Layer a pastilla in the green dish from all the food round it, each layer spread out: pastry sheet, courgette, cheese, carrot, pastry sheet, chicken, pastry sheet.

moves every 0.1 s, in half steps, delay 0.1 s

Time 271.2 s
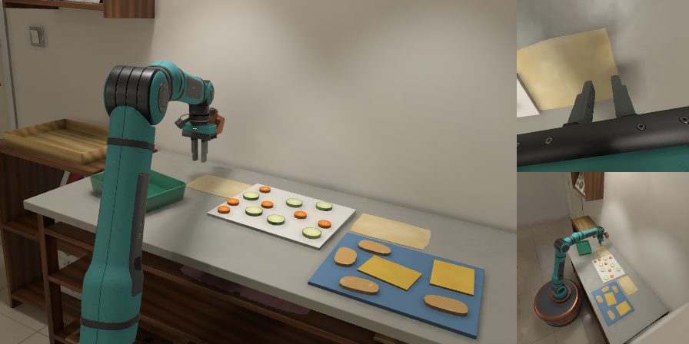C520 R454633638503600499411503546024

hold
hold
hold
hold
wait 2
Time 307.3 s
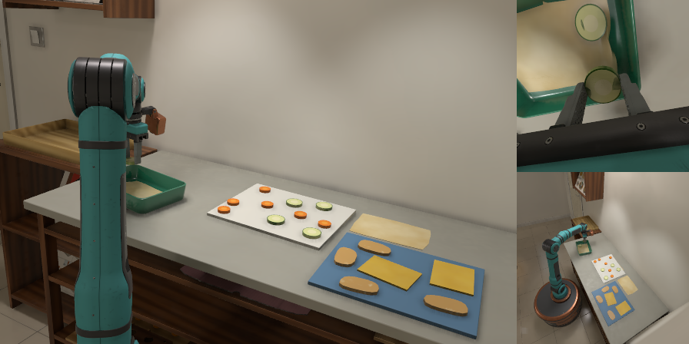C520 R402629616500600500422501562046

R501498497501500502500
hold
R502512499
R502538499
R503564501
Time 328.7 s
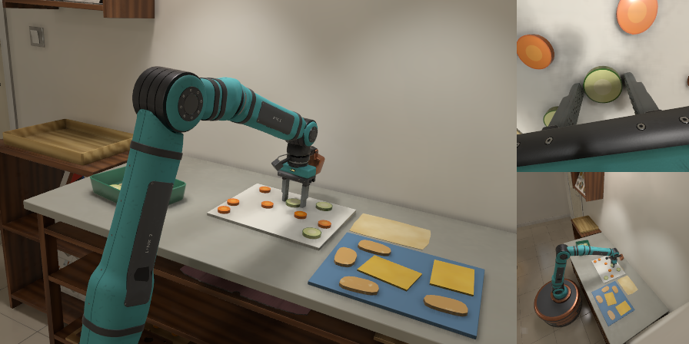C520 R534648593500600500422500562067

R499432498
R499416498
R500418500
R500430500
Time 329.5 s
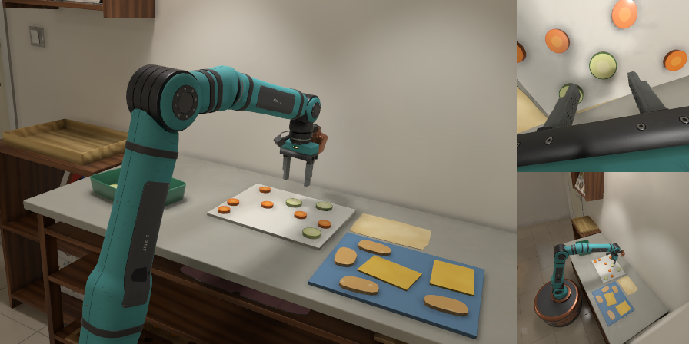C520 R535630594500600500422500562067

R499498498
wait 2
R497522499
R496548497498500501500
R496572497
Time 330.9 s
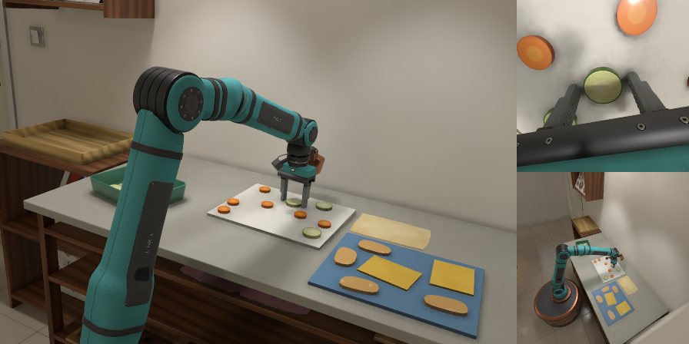C520 R534648593500600499422500562067

R499498498500500500477
hold
hold
hold
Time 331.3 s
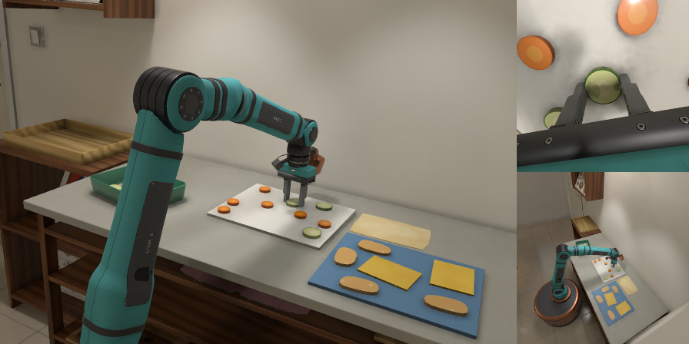C520 R534648593500600499422500562046

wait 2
R496470500
R489442501
R470412502
R443402502
R411418506
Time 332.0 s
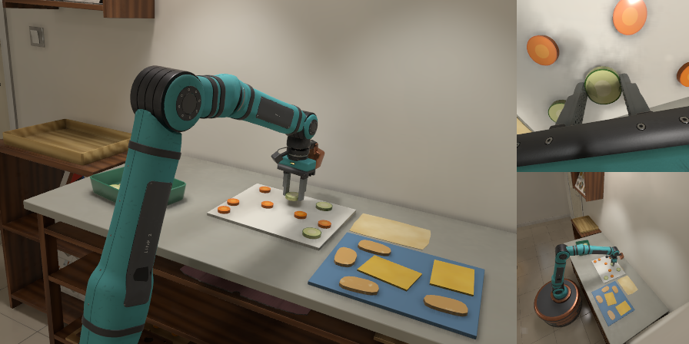C520 R532639594500600499422500562046

R386444509
R371472510
R365488511501500502500
R363494512
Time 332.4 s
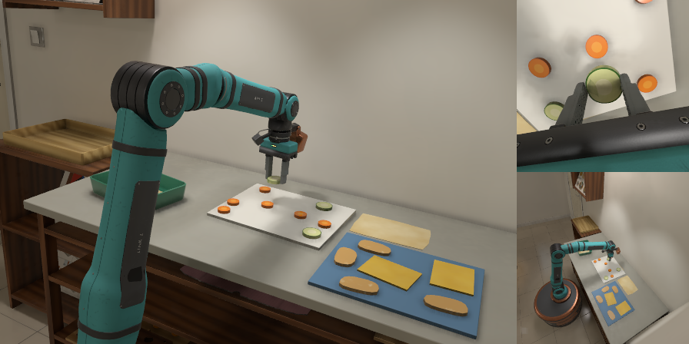C520 R513630595500600499422501562046

R363498512
R363498512
R362498510
R362496510
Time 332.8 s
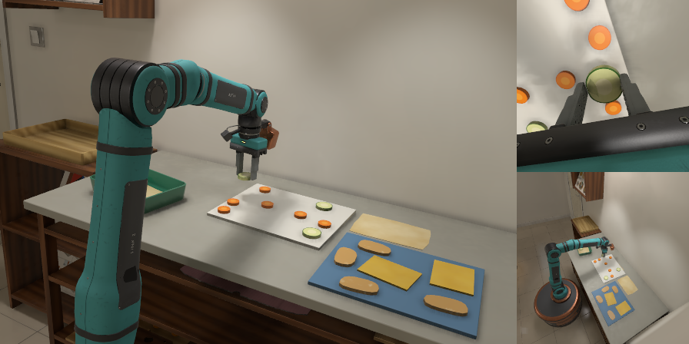C520 R493630598500600499422500562046

R362498510
R365498511
R365498511
R363500512
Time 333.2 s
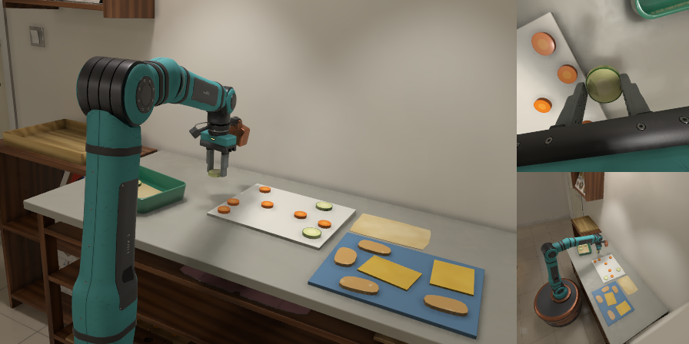C520 R470629600500600500422500562046

R363498512503500501500
R363498512
R365496511
R365498511
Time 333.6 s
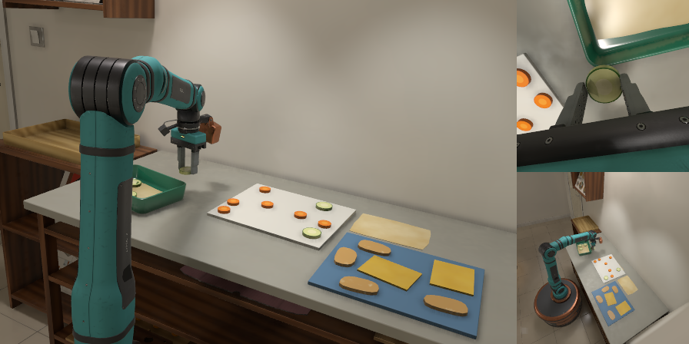C520 R447630602500600500422500562046

R367498510
R380498510
R401496507
R437496504
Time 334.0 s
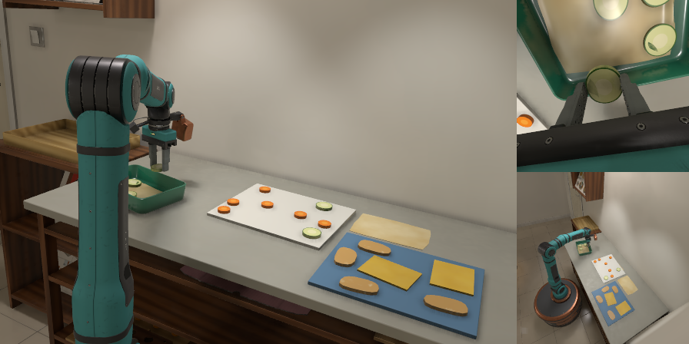C520 R424630605501600501422500562046

hold
hold
hold
hold
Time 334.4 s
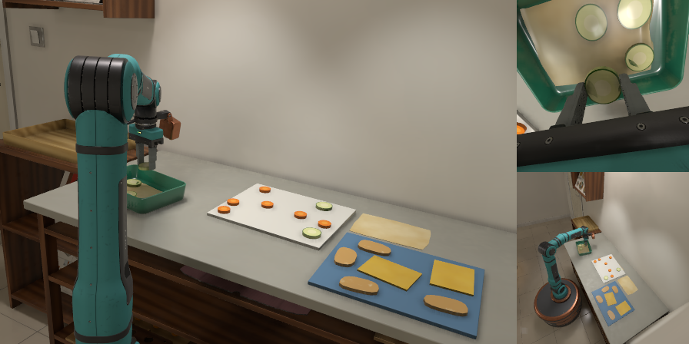C520 R416629605500600501422500562046

hold
hold
R504498498
R505498497
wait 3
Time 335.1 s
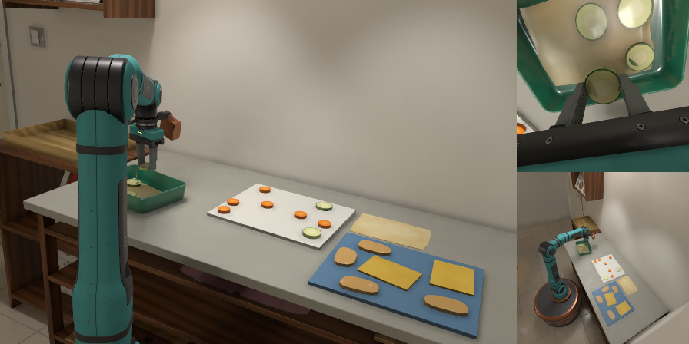C520 R417630605500600501422499562046

R501524497
R499550498
R499574498499500498500
R499580498
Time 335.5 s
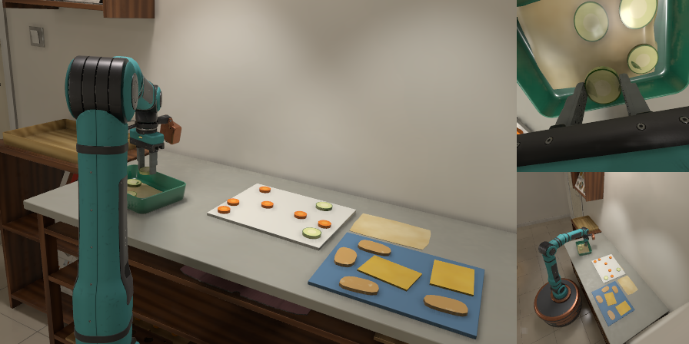C520 R417635605500600501422499562046

R500572496
R500556496
R501536497
R501520497500500500512
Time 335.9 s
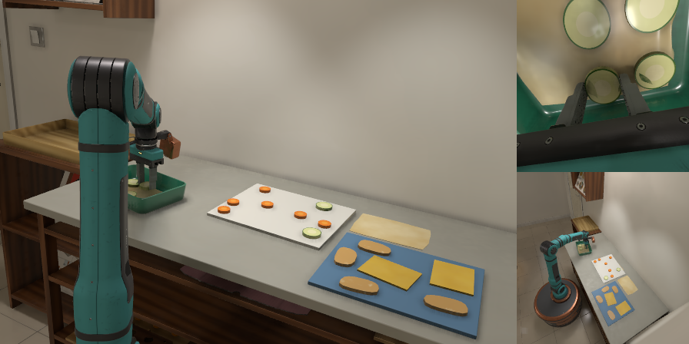C520 R417647605501600500422500562046

R501508497
R501502497
hold
hold
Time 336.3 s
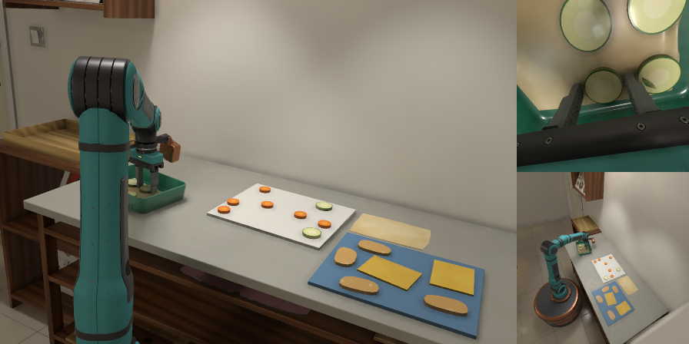C520 R417649605501600500422501562058

hold
R505470497
R513444494
R538420481
R563420469501500502503
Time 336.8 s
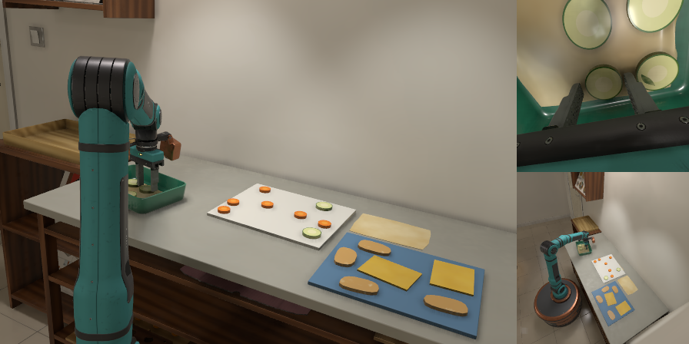C520 R418644605501600500422501562058

R591438455
R608462447
R617482442
R618492441499500498503
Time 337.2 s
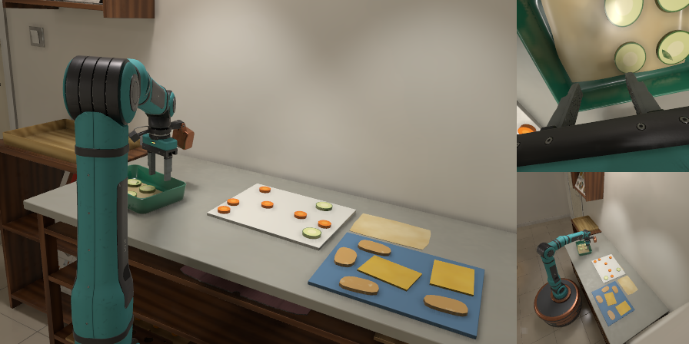C520 R433634598499600500422499562061

R620498441
R620500441
R622500440
R622498440500500500503
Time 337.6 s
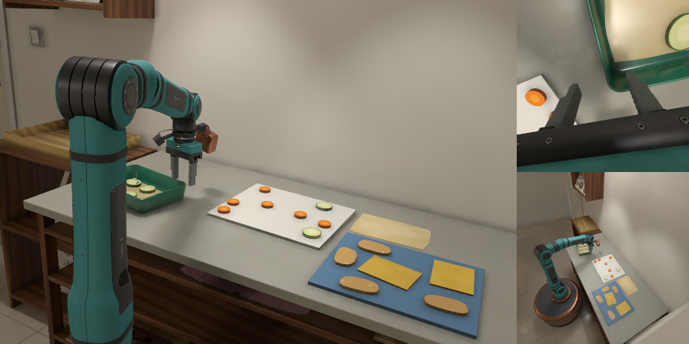C520 R453634588500600500422500562064

R622498440
R620500441
R620500441
R620500441
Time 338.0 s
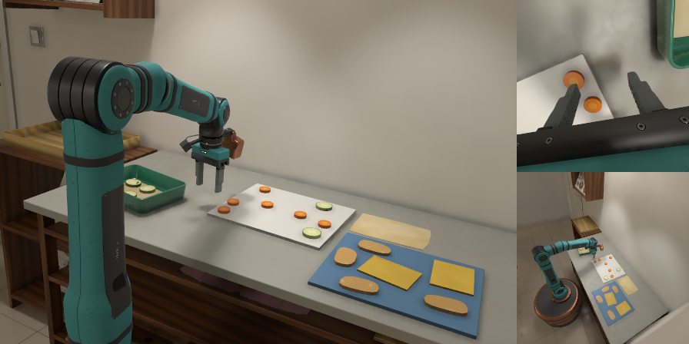C520 R471634579499600500422499562067

R622500440
R622500440
R620500441
R621498442
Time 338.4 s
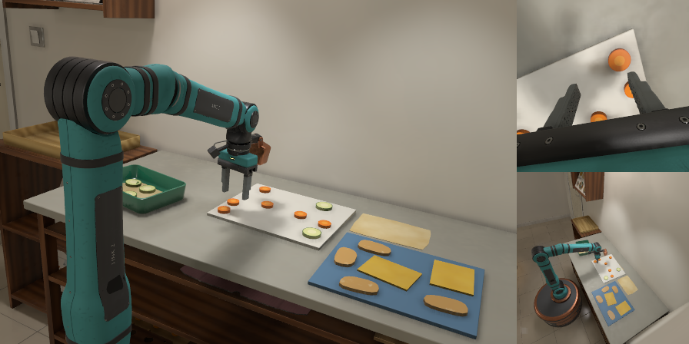C520 R491634569499600501422499562067

R621498442
R621498442
R620500441
R620500441
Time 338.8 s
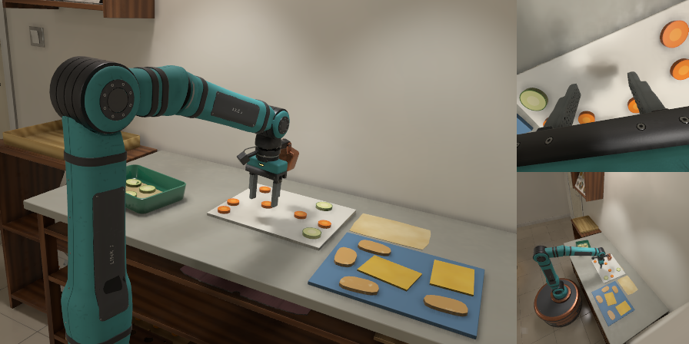C520 R514634558499600501422499562067

R620500441
R619500443
R606498448
R586498457
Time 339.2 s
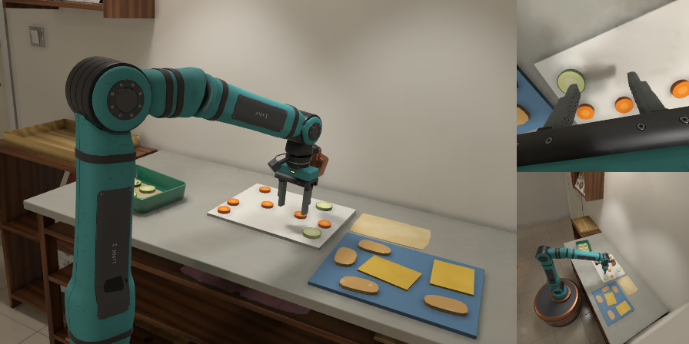C520 R532634549499600501422499562067

R556498472
hold
hold
hold
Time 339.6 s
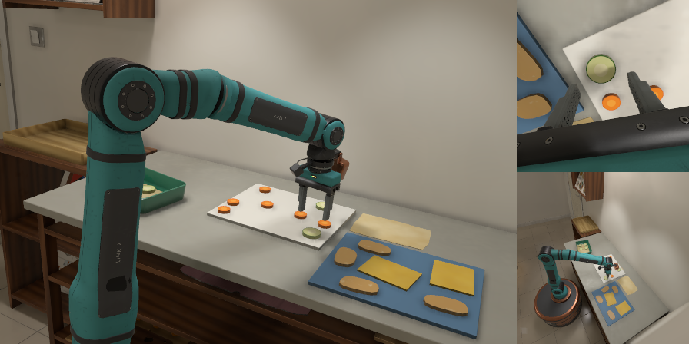C520 R543634544499600500422499562067

hold
hold
R497498499
R496498500
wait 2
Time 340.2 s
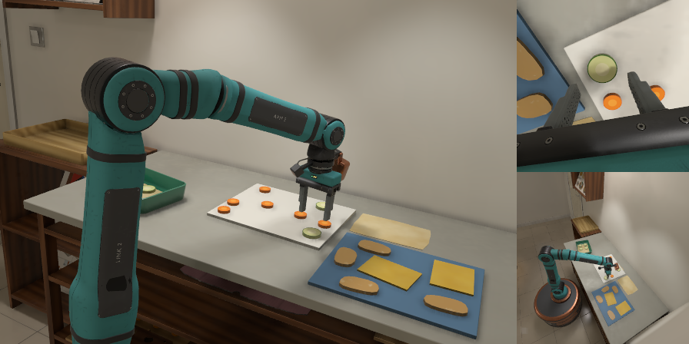C520 R543634544499600500422499562067

hold
R496528496
R495558494499500498500
R495572494
R496564497
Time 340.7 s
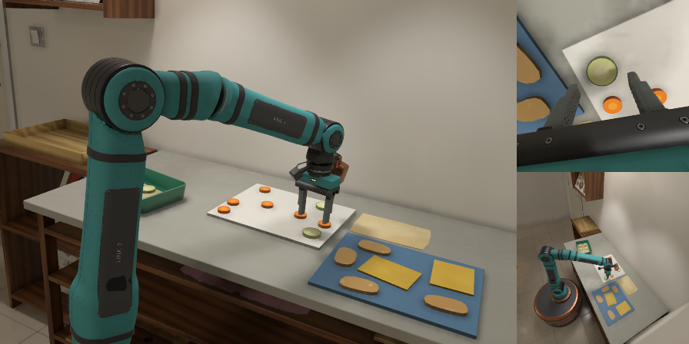C520 R543638543500600500422500562067

R496542497
R497524499
R497510499
hold
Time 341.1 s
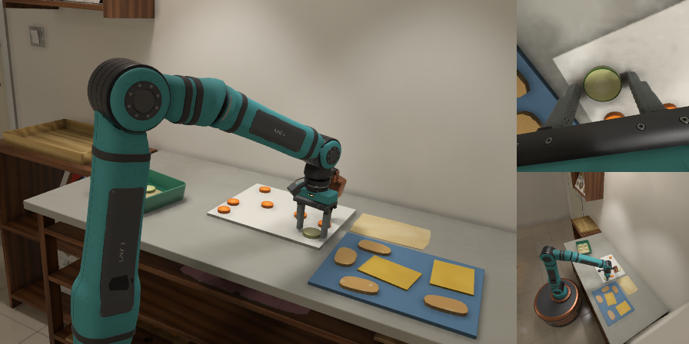C520 R543648543500600500422500562067

hold
R497498499500500500478
hold
hold
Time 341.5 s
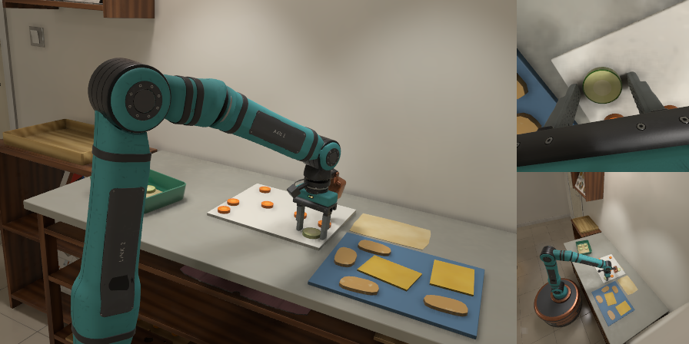C520 R543648543500600500422500562056

hold
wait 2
R497470499
R491442500
R471412505
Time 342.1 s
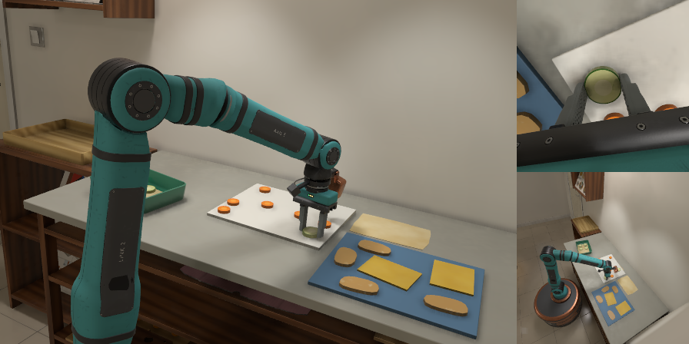C520 R543646543500600499422500562046

R446402513
R415416522
R392442529
R378470534
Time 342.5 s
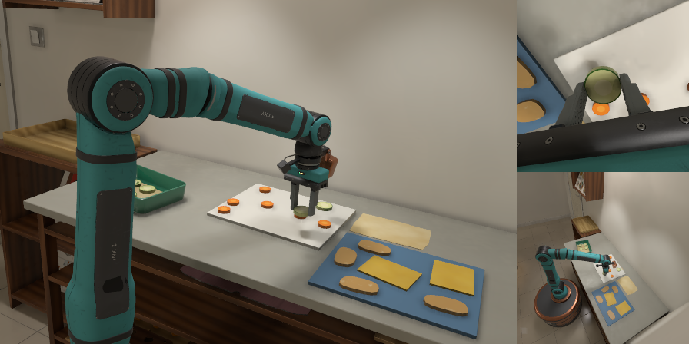C520 R533632546500600499422500562046

R370486535
R367496534
R366498535
R366500535503500501500
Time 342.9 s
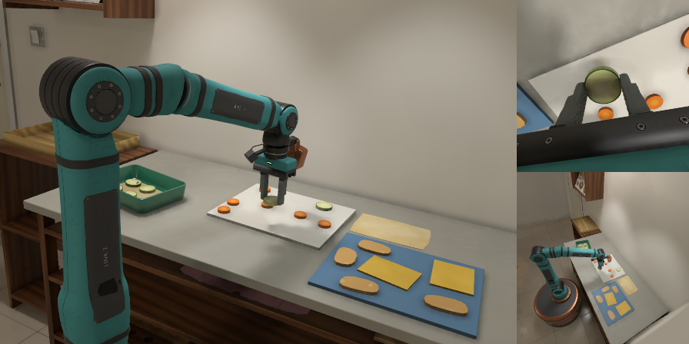C520 R512629552501600499422501562046

R368500536
R368500536
R368498536
R367498537
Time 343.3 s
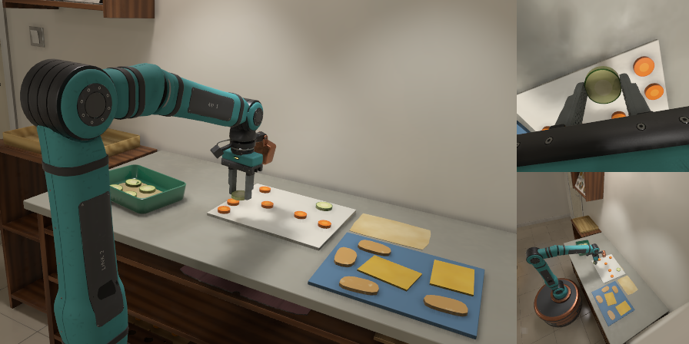C520 R490630559501600500422501562046

R366498535
R367500534
R368500536
R368500536
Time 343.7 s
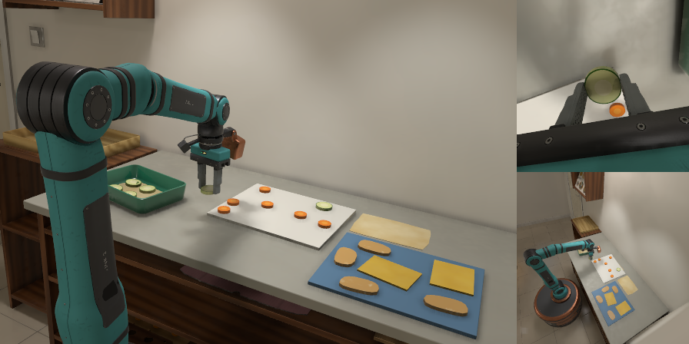C520 R467629565501600500422501562046

R367500537
R366498535
R367498537
R368498536
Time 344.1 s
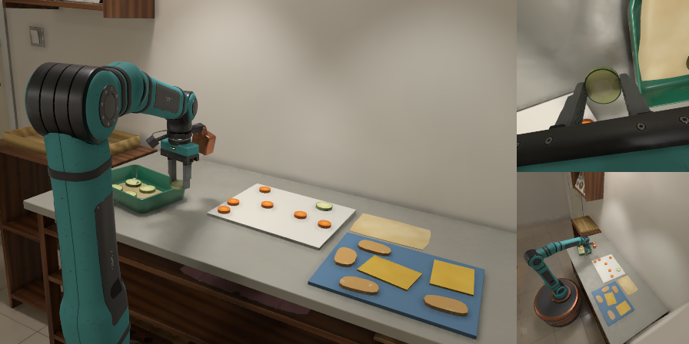C520 R442629572501600500422501562046

R370500535
R385500530
R405498525
R439498517
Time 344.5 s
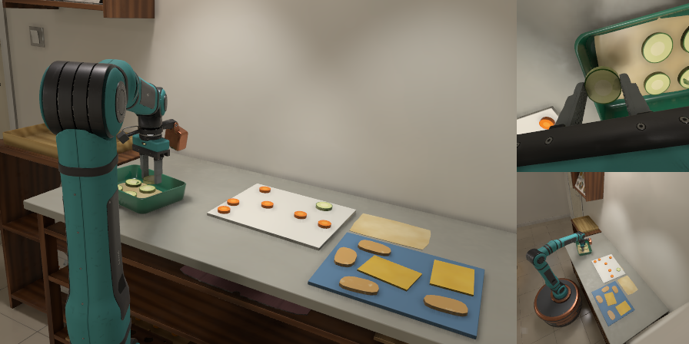C520 R424629578501600500422501562046

hold
hold
hold
hold
hold
